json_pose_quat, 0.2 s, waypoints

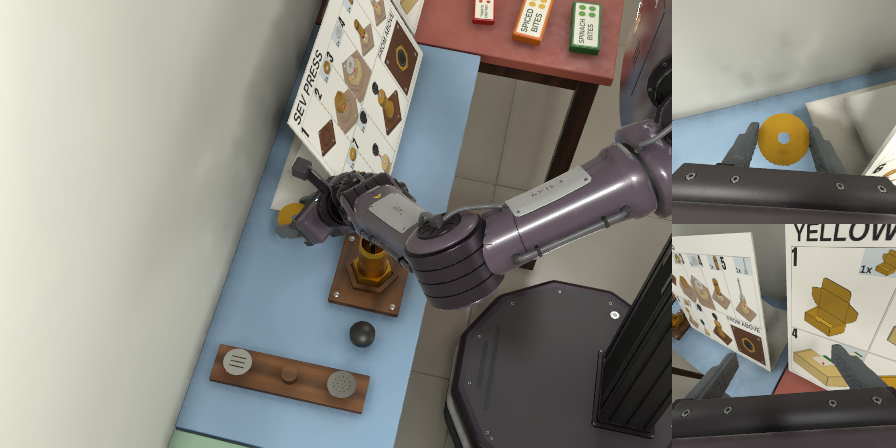R 462 -483 208, 54 54 -65, 52 -82 -25, 110. L 577 118 117, 58 -23 -78, -36 -93 0, 57. Camera 329 955 1500, 11 -52 -85, -97 -22 1
{"right": {"position": [0.462, -0.483, 0.208], "rotation": [0.223, -0.885, -0.202, -0.356], "gripper": 0.110}, "left": {"position": [0.577, 0.118, 0.117], "rotation": [0.061, 0.928, -0.174, 0.323], "gripper": 0.057}}

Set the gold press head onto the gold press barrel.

{"right": {"rotation": [0.223, -0.885, -0.201, -0.356]}, "left": {"position": [0.541, 0.121, 0.156], "rotation": [0.054, 0.934, -0.149, 0.321], "gripper": 0.051}}
